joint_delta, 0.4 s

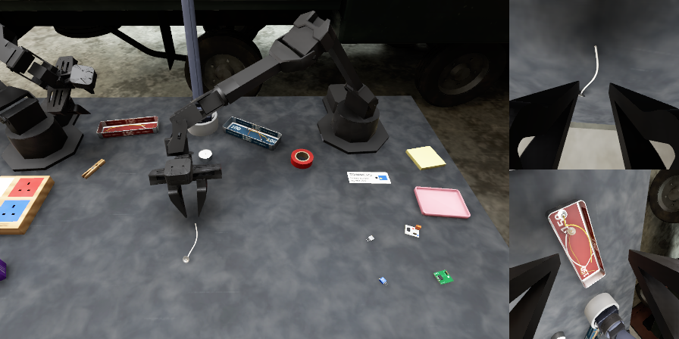R joints 61 -39 147 33 75 -28, 34 -295 132, -47 25 -85, -86 11 50, 60. L joints 66 39 69 -33 64 82, 374 -1 56, 52 3 -85, -5 100 1, 26. Camera 774 111 614, -68 5 -73, 7 100 0

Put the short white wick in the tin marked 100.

R500500500500500500499 L493511496497490498500
